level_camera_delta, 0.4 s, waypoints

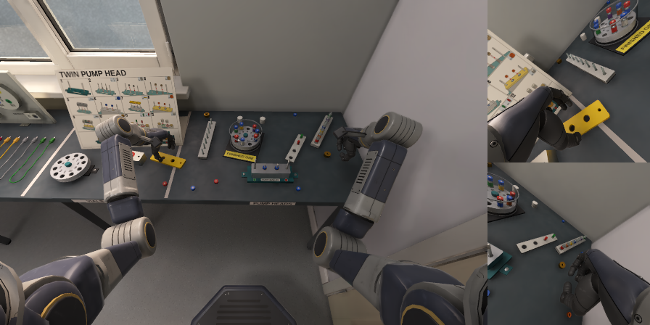R 323 516 437, -1 100 -2, 5 2 100, 4, tips 18 33 106, 18 61 108, 7 43 74, -10 40 66, -21 39 60. L -302 593 511, 0 100 -1, -35 -1 -94, 55, tips 15 -12 124, 24 -82 125, 6 -82 126, -10 -40 66, -21 -39 59. Base. Head 0 52. Camera 636, 0 79 61, 100 0 0

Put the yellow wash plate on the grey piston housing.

R540496501500521500501t500500500i499500499m500500500r500500500l500500500 L500500500500500500501t500501500i500500500m500500500r500501499l500500500 B500500500
